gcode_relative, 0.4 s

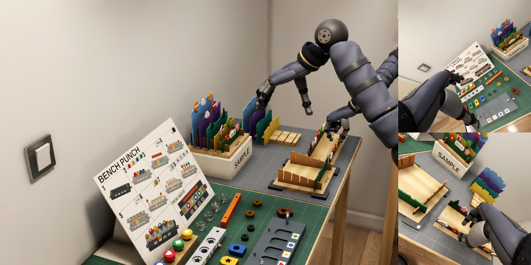R 390 -129 79, 0 0 -100, 100 2 0, 9, tips 15 30 124, 15 63 125, 6 44 74, -10 40 66, -22 39 59. L 404 459 432, 0 0 -100, -100 0 0, 96, tips 15 12 123, 21 -106 124, 4 -106 125, -13 -107 122, -28 -104 102. Base. Camera 50 1599 929, 42 -80 -43, -89 -45 -4

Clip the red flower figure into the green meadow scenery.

T1 G91 G1 X3.5 Y1.6 Z-24.2 A0.3 B-0.3 C-0.5 S9.3
